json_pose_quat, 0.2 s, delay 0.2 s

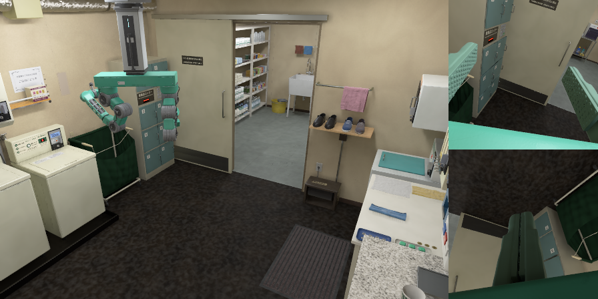R 273 -202 333, 35 12 -93, -34 94 0, 0. L 380 397 712, 96 -30 0, -30 -96 0, 104. Base. Camera -2442 -567 1359, 91 -3 -40, -4 -100 0
{"right": {"position": [0.273, -0.202, 0.333], "rotation": [0.187, -0.170, 0.967, 0.032], "gripper": 0.000}, "left": {"position": [0.380, 0.397, 0.712], "rotation": [0.106, 0.699, -0.106, 0.699], "gripper": 0.104}, "base": [0.000, 0.000, 0.000]}

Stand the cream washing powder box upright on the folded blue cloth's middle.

{"right": {"position": [0.272, -0.202, 0.333]}, "left": {"rotation": [0.106, 0.700, -0.106, 0.699]}, "base": [0.047, 0.106, 0.069]}
